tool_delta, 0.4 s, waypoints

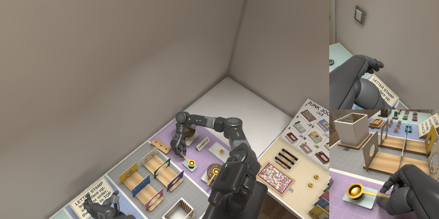R 127 1483 836, 37 84 -40, -73 0 -68, 0, tips 15 38 124, 16 60 125, 6 44 71, -10 40 63, -21 39 56. L -240 1137 451, -6 55 83, 99 -9 14, 96, tips 15 12 123, 21 -106 124, 4 -106 125, -13 -107 122, -28 -104 102. Base. Camera 2336, 1 78 62, 100 -1 0

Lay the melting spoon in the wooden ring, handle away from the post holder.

R503465461484500525500t501511496i502490496m500500496r500500496l500501497 L500501500 B500500500
